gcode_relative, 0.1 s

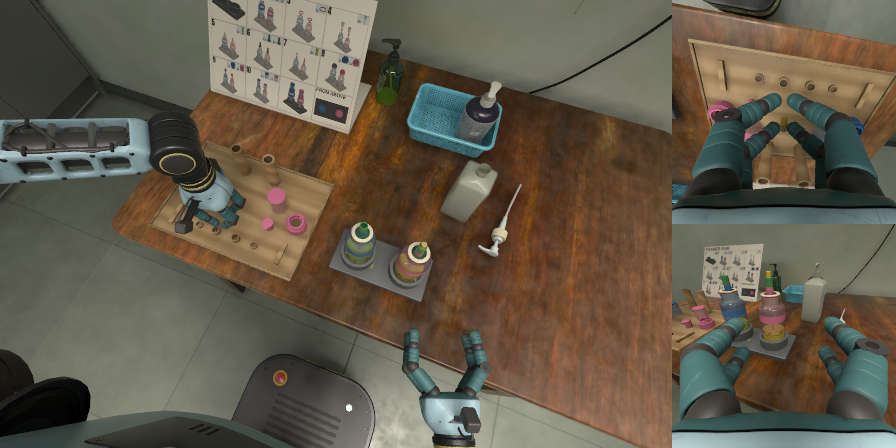R 324 -189 131, 94 33 -7, 33 -94 0, 81, tips 18 -49 131, 19 49 131, -19 49 131, -19 -49 131. L 402 269 117, 0 0 -100, -13 99 0, 5, tips 19 11 131, 19 -10 131, -19 -12 132, -19 11 132. Base. Camera 211 -41 711, 39 14 -91, 36 -93 1

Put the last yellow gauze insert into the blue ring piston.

T2 G91 G1 X5.6 Y-20.6 Z8.4 A-0.1 B-0.1 C1.7 S4.7
